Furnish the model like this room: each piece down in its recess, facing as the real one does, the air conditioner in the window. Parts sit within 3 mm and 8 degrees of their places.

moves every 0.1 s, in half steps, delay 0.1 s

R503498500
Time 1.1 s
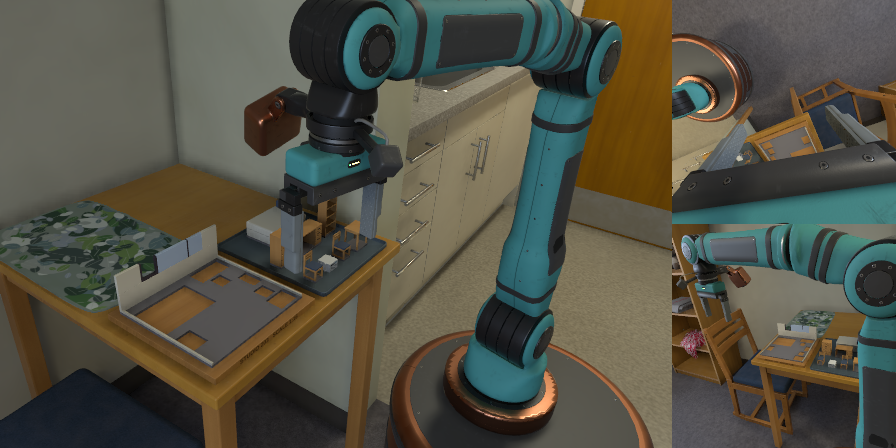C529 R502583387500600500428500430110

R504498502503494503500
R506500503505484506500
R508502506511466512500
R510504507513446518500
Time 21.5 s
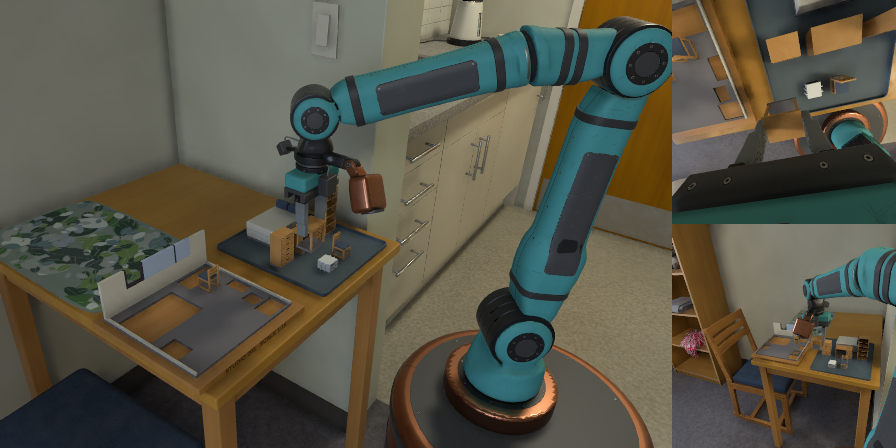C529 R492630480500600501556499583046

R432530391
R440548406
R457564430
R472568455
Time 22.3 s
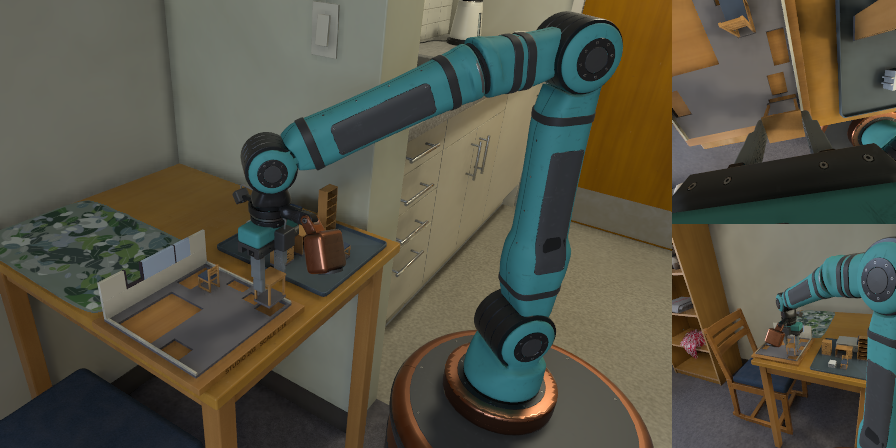C529 R476644456500600500556500583046

hold
R503498500
hold
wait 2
R501500501
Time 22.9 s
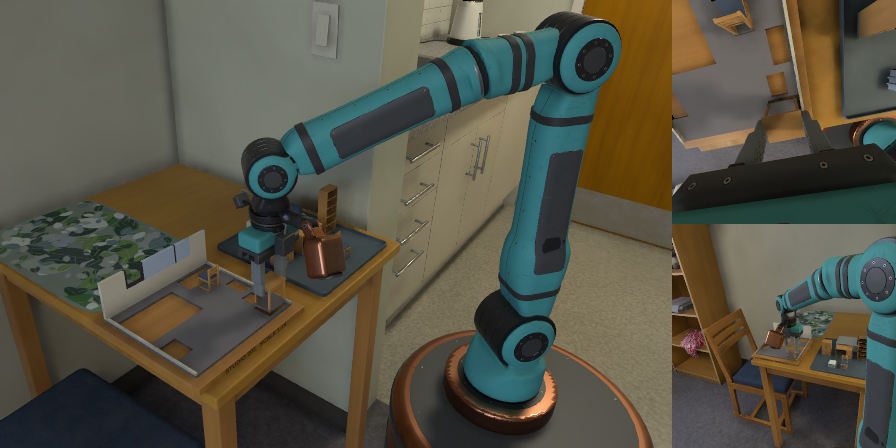C529 R476646456500600500556500583046

R503502503
R503504503
R503506503
R503508500
R503510500
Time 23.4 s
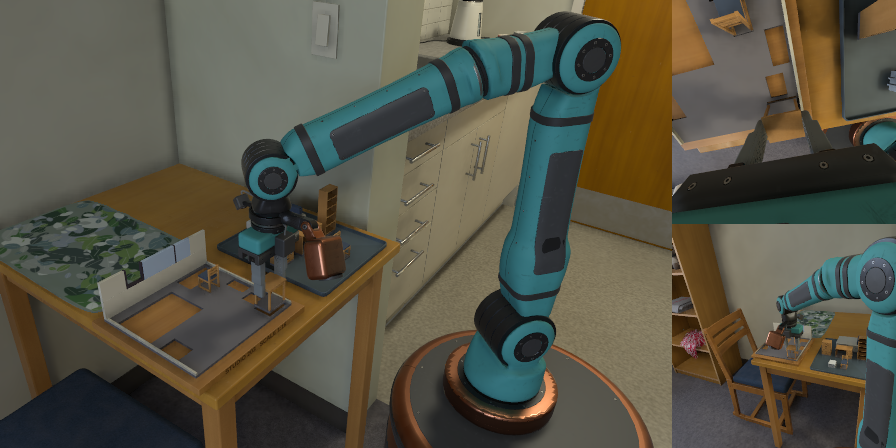C529 R476646456500600500556500583046

R503510500
R503508500
hold
hold
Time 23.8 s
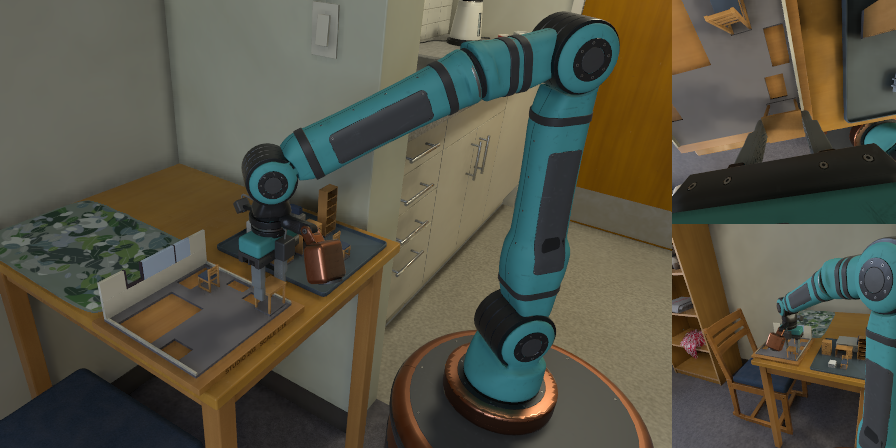C529 R476649456500600500556500583046

hold
R503498500500500500510
R503498500500500500509
hold
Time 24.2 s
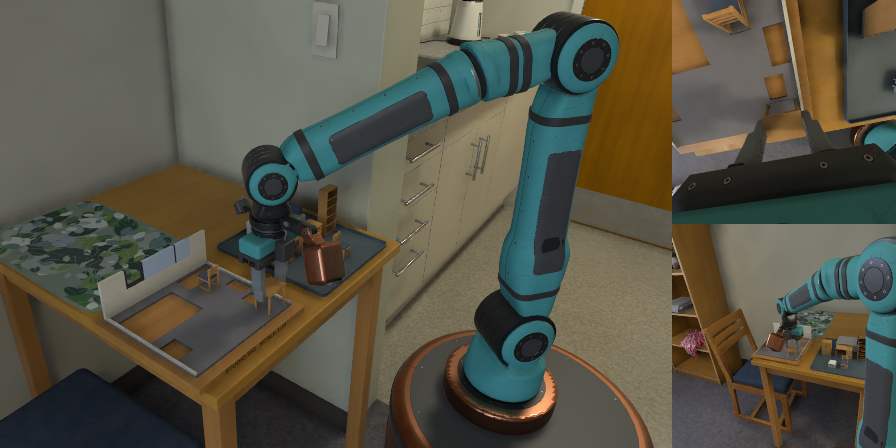C529 R476649456500600500556500583056

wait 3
R503480500
R503458500
R503422500
R504398504500500500485
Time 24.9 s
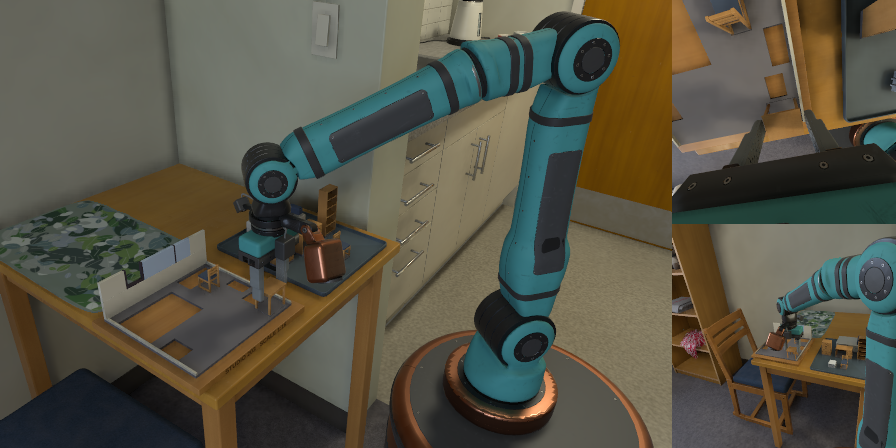C529 R476647456500600500556500583055

R519398529
R539418560
R559460590
R572492608
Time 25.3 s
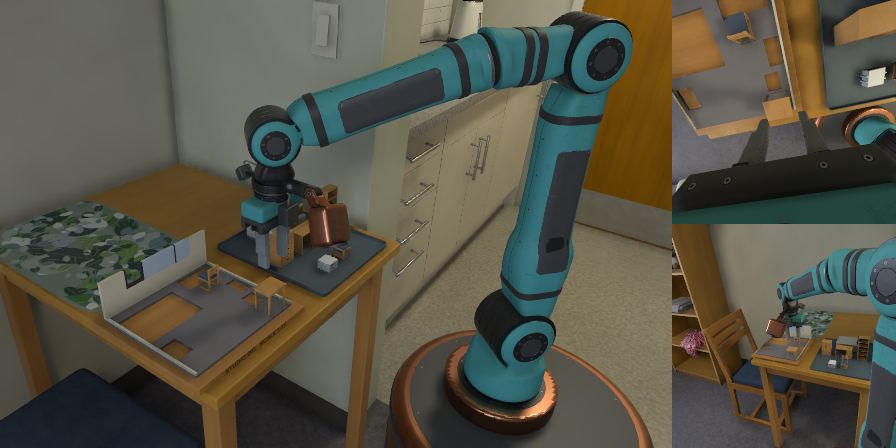C529 R480630462500600500556500583040

R576518615
R576526618
R577528619
R577528619
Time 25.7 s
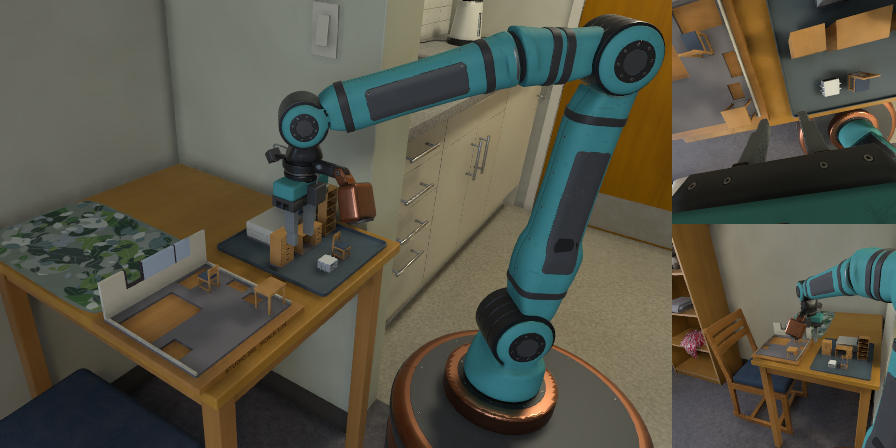C529 R490632478500600499556501583040

R576528615
R572528608
R561530593
R551530576
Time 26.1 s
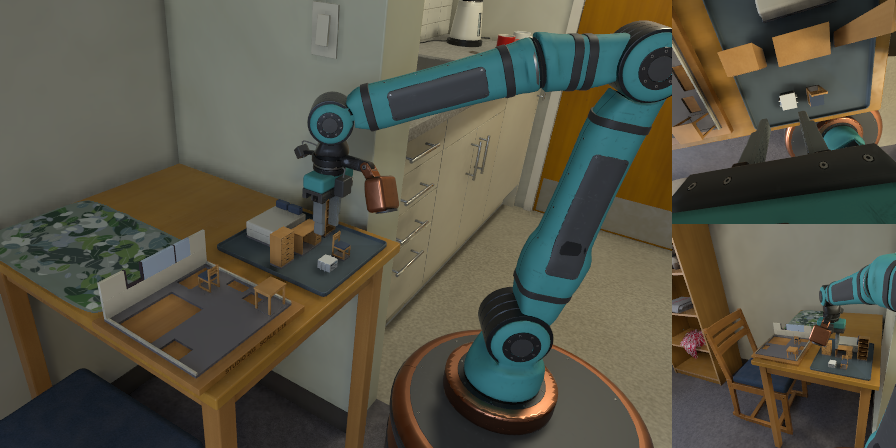C529 R503637498500600499556501583040

R532530549
R520528528
R508518512
hold
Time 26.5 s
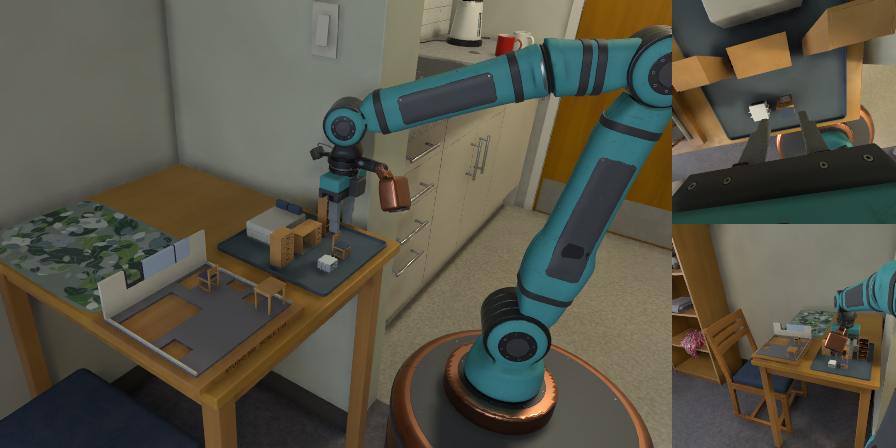C529 R509642508500600499556500583040

hold
hold
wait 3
R501514499
R501532499
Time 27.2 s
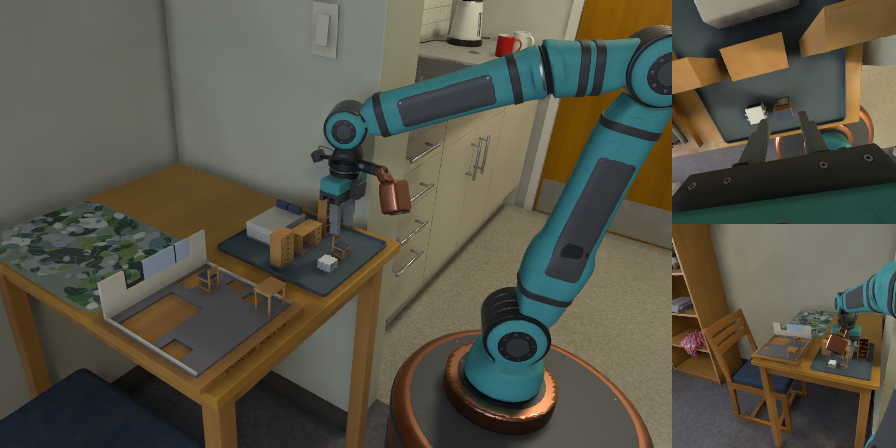C529 R509643509500600500556500583040

R501552499
R500558500
R501550499
R501538499
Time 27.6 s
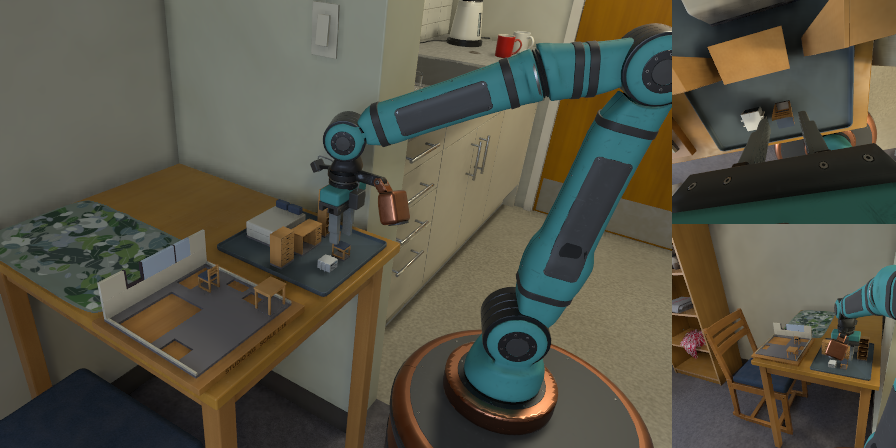C529 R509651509500600500556500583040

hold
R501508499
hold
R500498500500500500460
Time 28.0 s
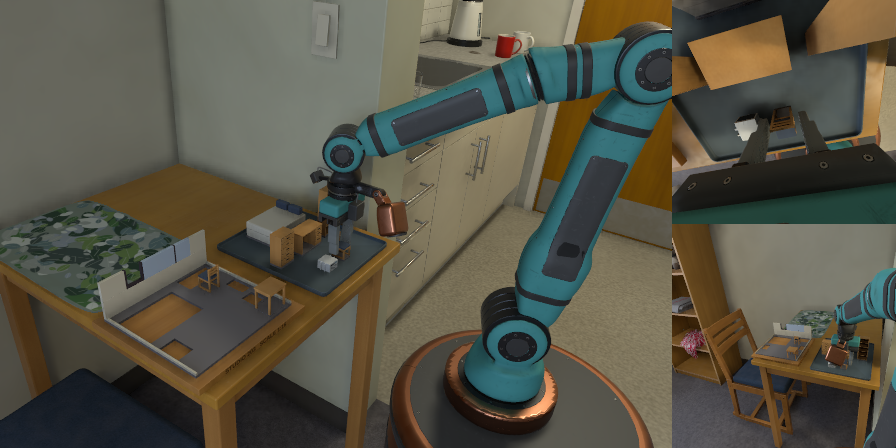C529 R509655508500600500556500583040

hold
hold
hold
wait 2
R501480499
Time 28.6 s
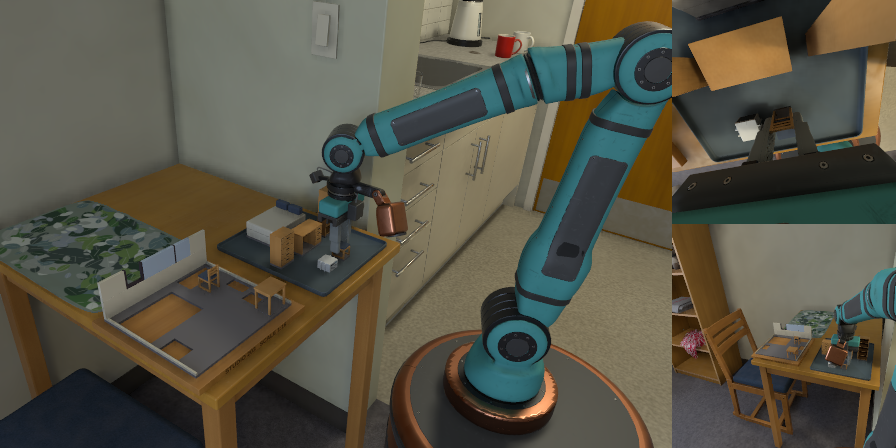C529 R509655508500600500556500583025

R499458496
R489426485
R477406472
R455402449
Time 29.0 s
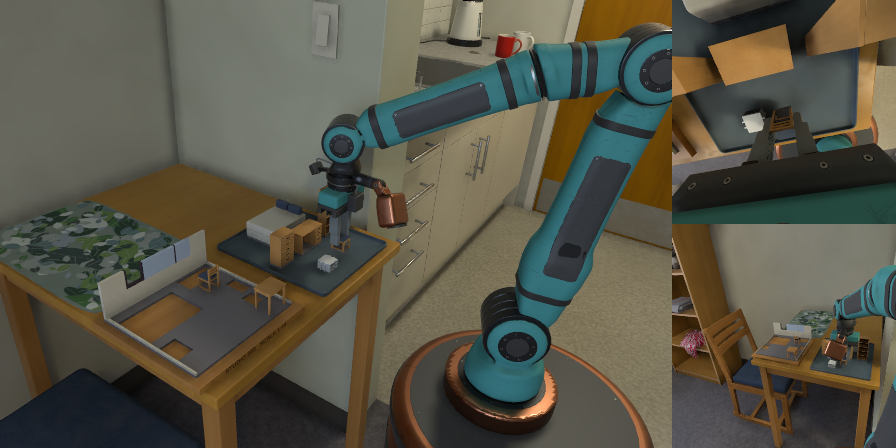C529 R508646507500600500556500583025

R436414428
R420436411
R412456402
R408470397
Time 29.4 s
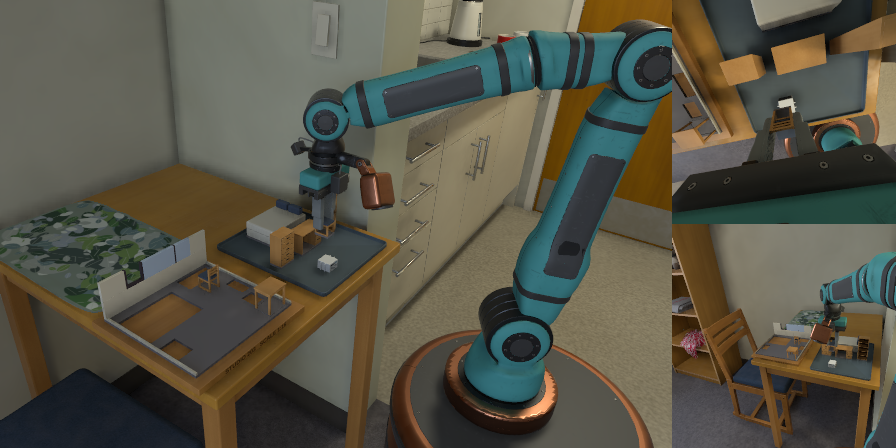C529 R498634496501600501556499583025

R405476394
R405478394
R405480394
R406488396
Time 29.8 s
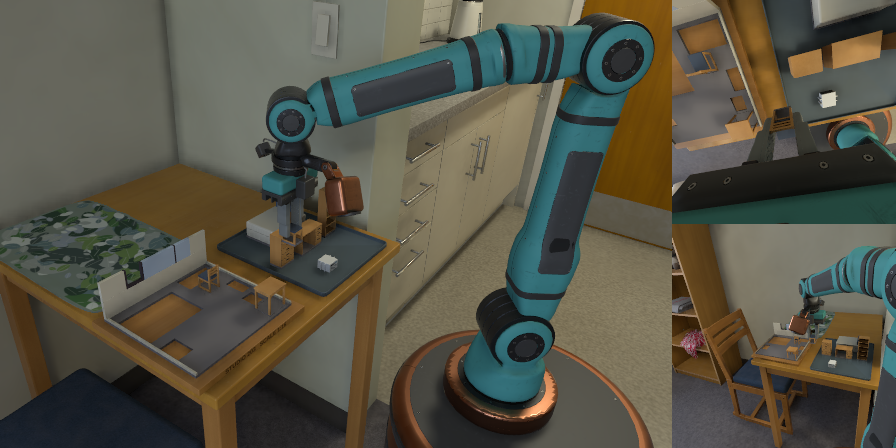C529 R480630476501600501556499583025

R412504402
R434544425
R459580453
R484596480
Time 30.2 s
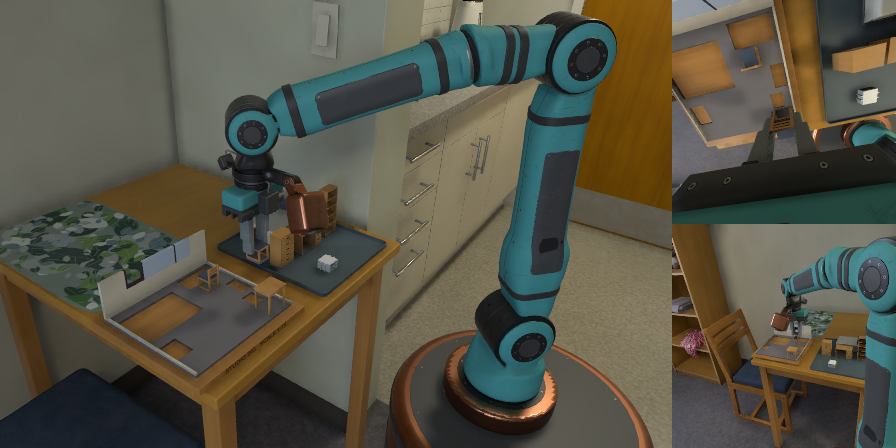C529 R467635463501600501556499583025

R495590494
R501566499
R503546500
R503522500
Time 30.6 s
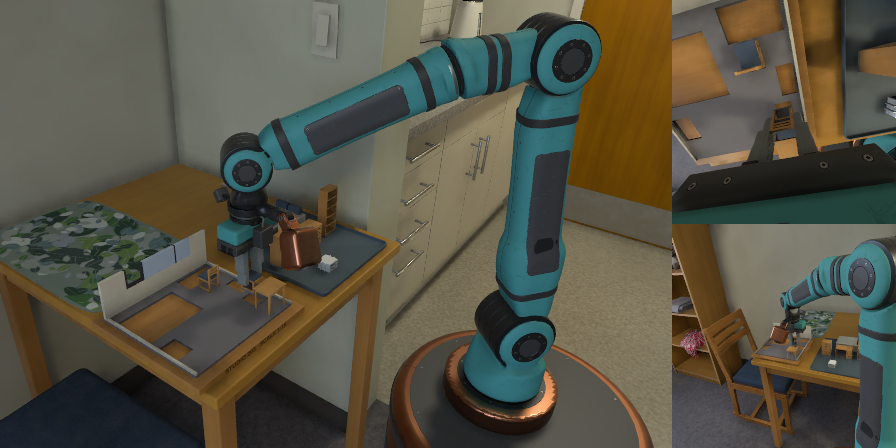C529 R466647462501600500556500583025

R503508500
hold
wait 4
R503500500
R501502501500502500500
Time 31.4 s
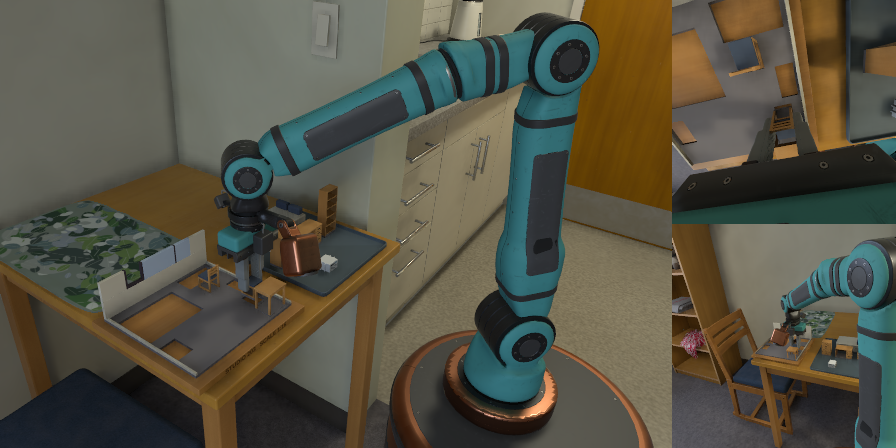C529 R466649462500600500556500583025

R501506501
R501508501
R503510500
R503510500
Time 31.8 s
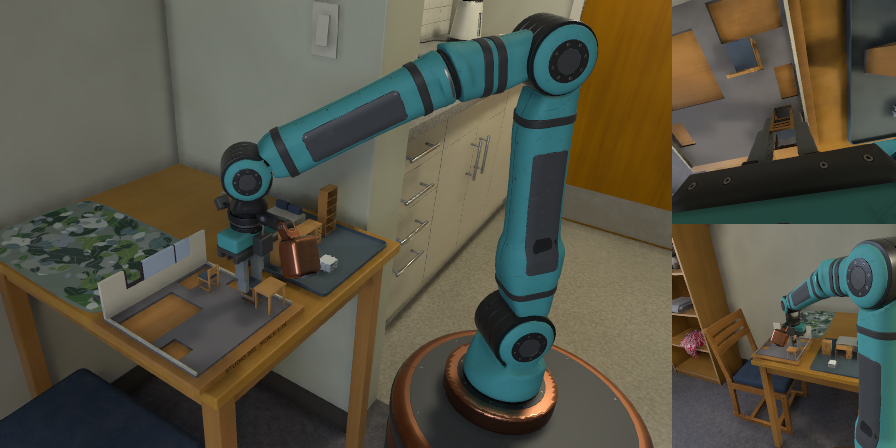C529 R466650462501600500557500582025

R503508500
R501508499
hold
hold
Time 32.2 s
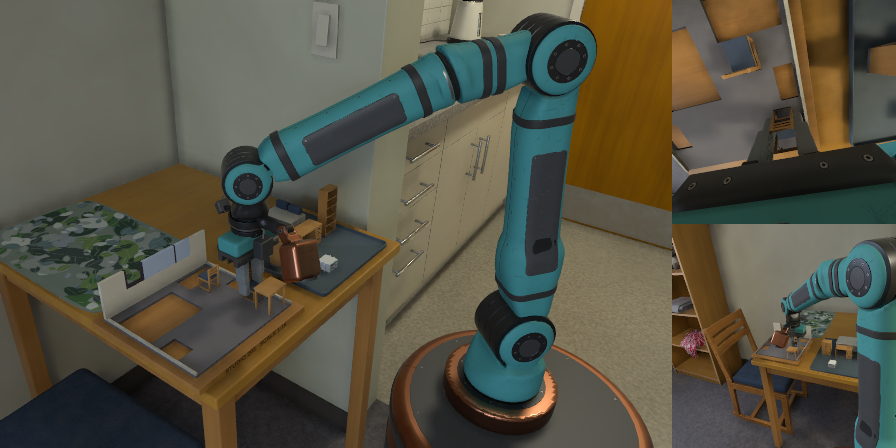C529 R467653462501600500557500582025

hold
R503498500500500503510
R503498500500500503509
hold
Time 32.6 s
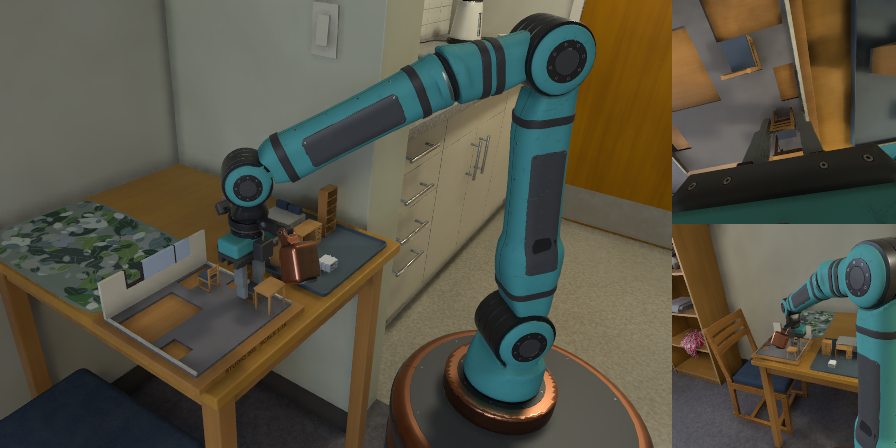C529 R466653462500600500557500582034

R503498500500500500500
hold
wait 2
R503480500
R503458500
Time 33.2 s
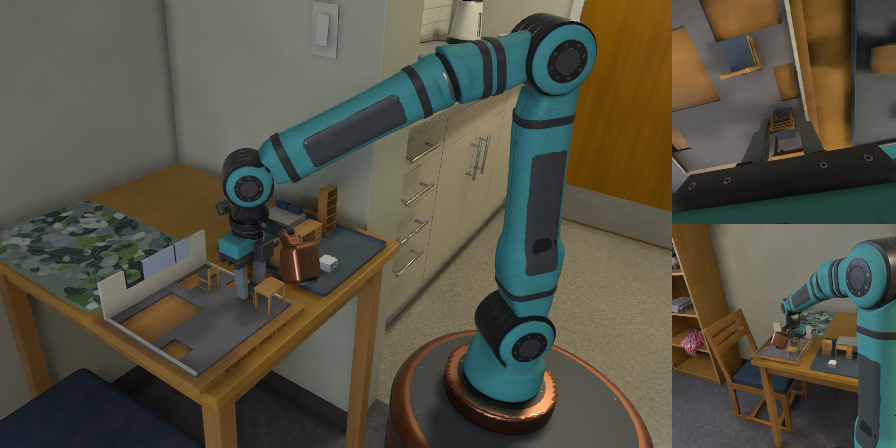C529 R467653462500600500557500582034

R503424500
R501398501
R502382511
R503382524500506500540
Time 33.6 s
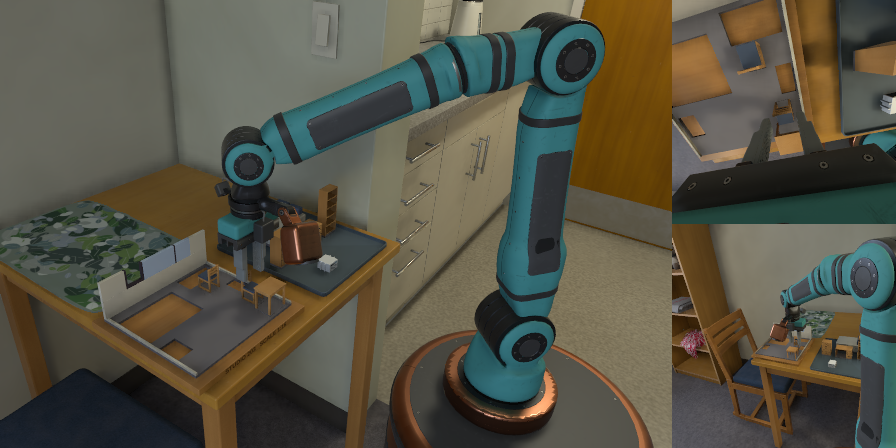C529 R467641462500600500557500582034

R506414554500530500540
R510454581500556500540
R511494609500578500533
R512514625500586500500
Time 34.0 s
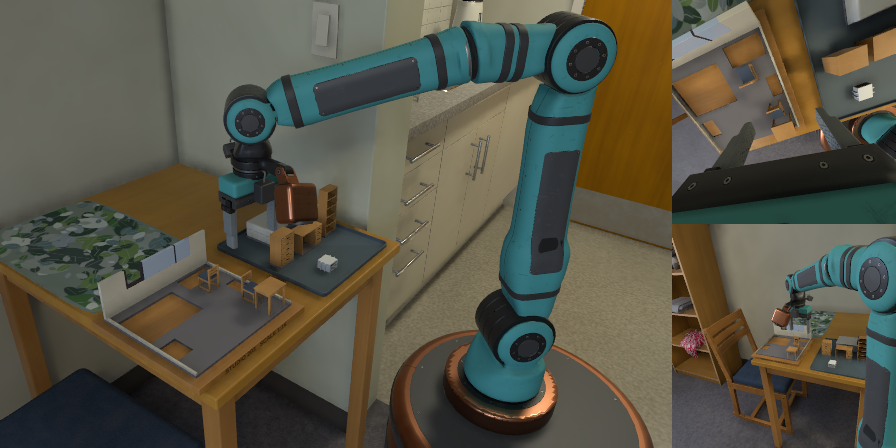C529 R467628471500600500572500570094

R513520632500586500500
R515522634501586501500
R513522635503586500500
R514524636503586500500
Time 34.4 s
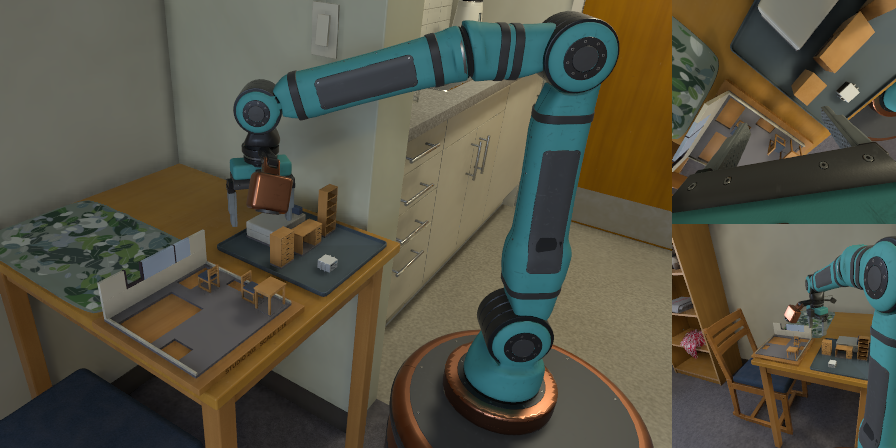C529 R469632496500600499598500520099

R513524635501586499500
R513522632501586501500
R512520619501584501500
R511518604501578501500
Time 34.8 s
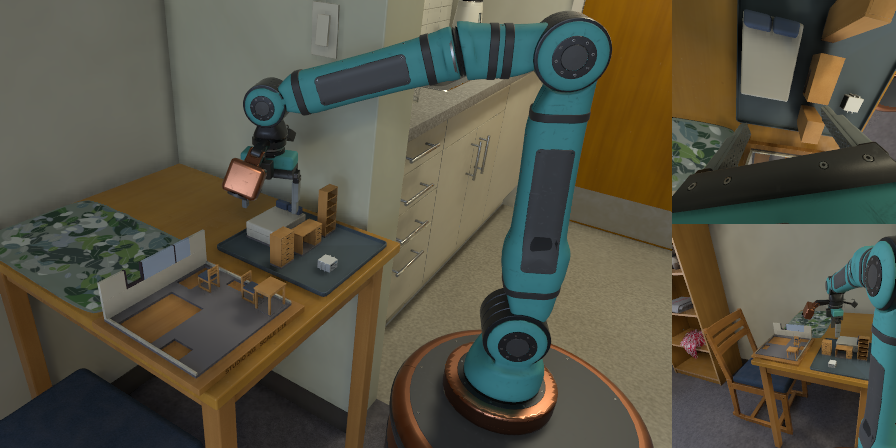C529 R471635516500600499597499476099

R510520581503560500500
R507524564503538500500
R505526544503518500500
R505524526
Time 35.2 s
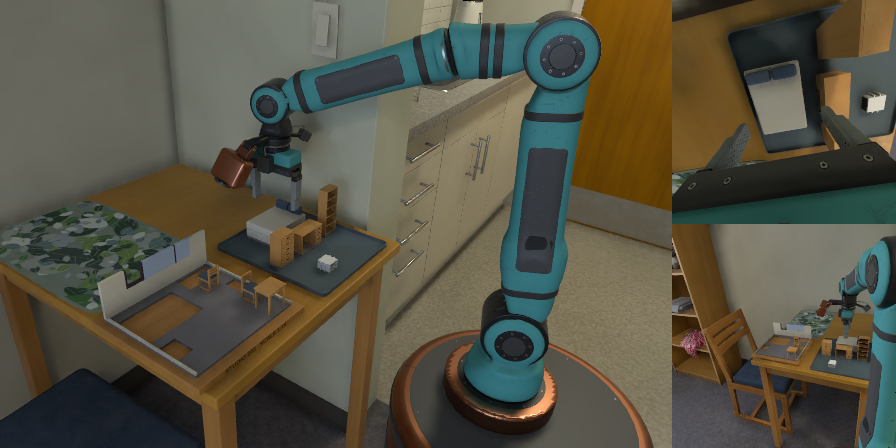C529 R472639529500600500584500445099

R502514511
R503506503
hold
hold
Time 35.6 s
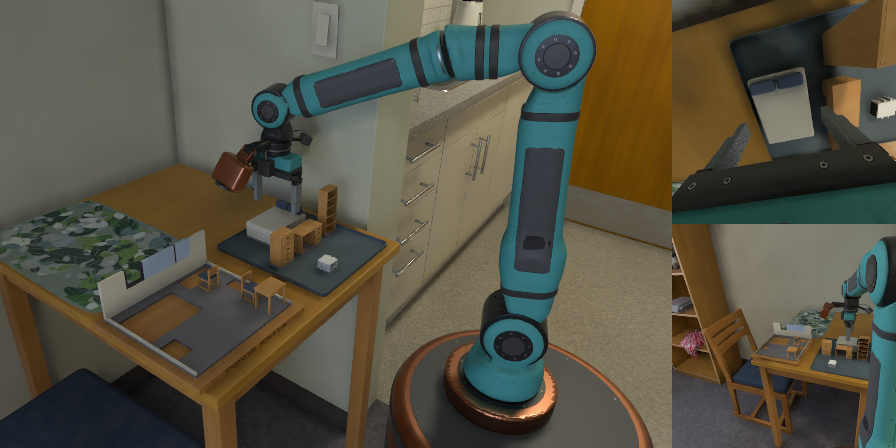C529 R472642532500600500583500444099

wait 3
R501512499
R501528499
R501546499
R501554499
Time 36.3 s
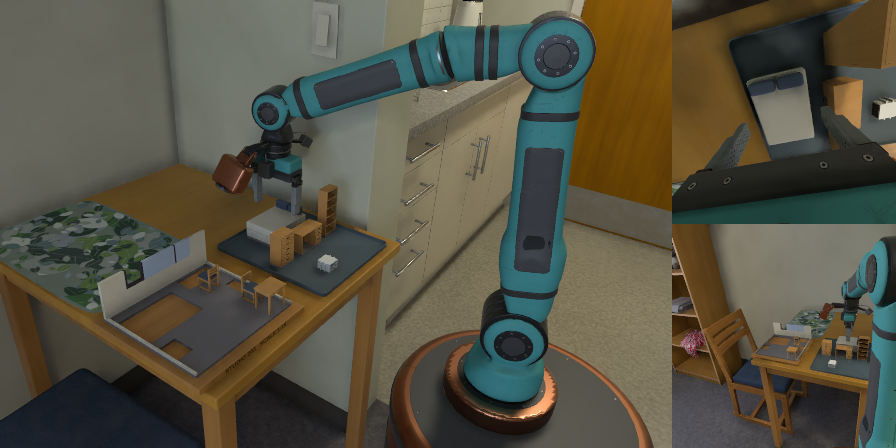C529 R472644532500600500583500444099

R503548500
R503536500
hold
R503506500
